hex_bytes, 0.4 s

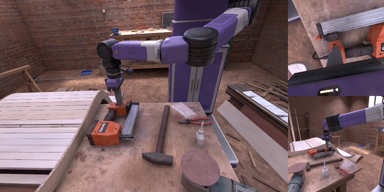R -149 390 580, 0 100 0, -12 0 -99, 0. Camera 465, -3 53 85, 100 7 0

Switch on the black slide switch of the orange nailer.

8B681260680480A7F9A2E
